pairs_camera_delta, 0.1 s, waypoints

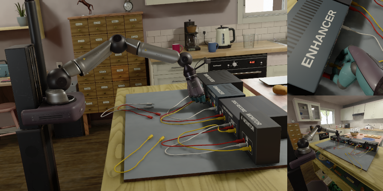R 309 30 1622, 41 68 60, 5 65 -76, 0, tips 17 35 105, 19 56 107, 7 45 63, -10 43 56, -22 42 51. Base. Camera 547, -8 -96 -28

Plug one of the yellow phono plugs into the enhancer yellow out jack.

position x=+10 y=-2 z=+0 grip=+1 thumb thumb_x=+3 thumb_y=+20 thumb_z=-12 index index_x=+5 index_y=-20 index_z=-14 middle middle_x=+0 middle_y=+0 middle_z=+0 ring ring_x=+0 ring_y=+0 ring_z=+0 little little_x=+0 little_y=+0 little_z=+0 | base forward=+0 left=+0 turn_left=+0.0
